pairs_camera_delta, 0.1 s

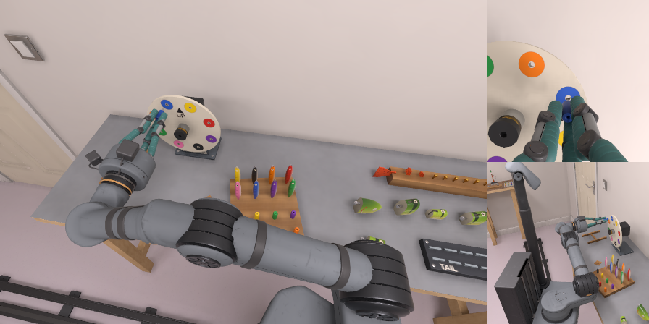R -223 -117 622, 18 -78 60, -64 -56 -53, 12. Base. Camera 669, 0 -61 -79

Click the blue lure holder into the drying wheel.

position x=+4 y=-7 z=+5 rotation rx=+0.4 ry=+0.0 rz=+0.0 grip=-12
